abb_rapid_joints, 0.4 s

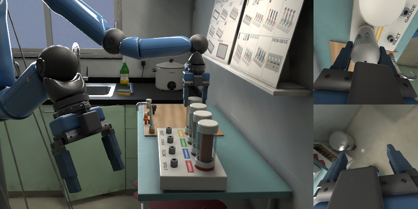R joints 42 -5 127 -1 -94 1, 377 -486 202, 34 -32 -88, -68 -73 0, 94. L joints -13 46 50 0 -96 -76, 671 78 179, 0 -1 -100, -100 -1 0, 60. Torso joints 824. Base. Camera 455 -972 486, 6 96 -28, 100 -6 2
T_ROB_R: MoveAbsJ [42.1,-4.9,126.5,-0.5,-93.6,0.6], vmax, fine, tool0;
T_ROB_R: g_MoveTo 94.0;
T_ROB_L: MoveAbsJ [-13.0,46.1,50.4,0.3,-96.4,-76.5], vmax, fine, tool0;
T_ROB_L: g_MoveTo 59.5;
Set_torso [824.2];
Set_base [0.0,0.0,0.0];

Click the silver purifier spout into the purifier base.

T_ROB_L: MoveAbsJ [-13.0,46.2,50.3,0.3,-96.4,-74.0], vmax, fine, tool0;
T_ROB_L: g_MoveTo 74.5;
Set_base [-0.1,0.0,0.0];
